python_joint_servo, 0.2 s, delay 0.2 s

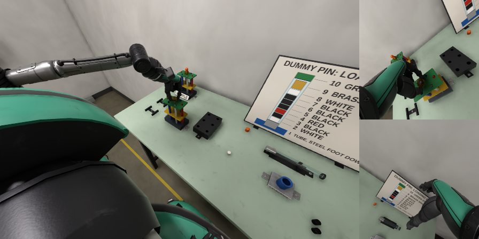R joints 123 25 -78 72 -100 96 -134, 563 -88 1314, 0 0 -100, 100 0 0, 96, tips 15 -12 123, 21 106 124, 4 106 125, -13 107 122, -28 104 102. L joints 70 101 -66 130 74 -54 34, 417 356 1015, 1 -1 -100, -100 5 -1, 7, tips 6 -31 124, 23 -62 125, 7 -45 69, -10 -40 63, -22 -41 56. Torso joints 283. Base. Head 39 43. Camera 101 52 1337, 51 45 -73, 62 -78 -5
right.servo_j([2.144, 0.432, -1.356, 1.255, -1.752, 1.668, -2.342])
right.gripper.move(0.096)
right.move_thumb(0.015, -0.012, 0.123)
right.move_index(0.021, 0.106, 0.124)
right.move_middle(0.004, 0.106, 0.125)
right.move_ring(-0.013, 0.107, 0.122)
right.move_little(-0.028, 0.104, 0.102)
left.servo_j([1.221, 1.764, -1.151, 2.263, 1.290, -0.940, 0.585])
left.gripper.move(0.007)
left.move_thumb(0.006, -0.031, 0.124)
left.move_index(0.023, -0.062, 0.125)
left.move_middle(0.007, -0.045, 0.069)
left.move_ring(-0.010, -0.040, 0.063)
left.move_little(-0.022, -0.041, 0.056)
torso.move(0.283)
base.move(0.000, 0.000, 0.000)
head.move(0.675, 0.755)

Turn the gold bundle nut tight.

right.servo_j([2.144, 0.430, -1.356, 1.252, -1.752, 1.668, -2.343])
left.servo_j([1.220, 1.762, -1.152, 2.261, 1.290, -0.938, 0.583])
left.gripper.move(0.000)
left.move_thumb(-0.001, -0.034, 0.124)
left.move_index(0.030, -0.060, 0.125)
left.move_middle(0.007, -0.045, 0.068)
left.move_little(-0.021, -0.041, 0.055)
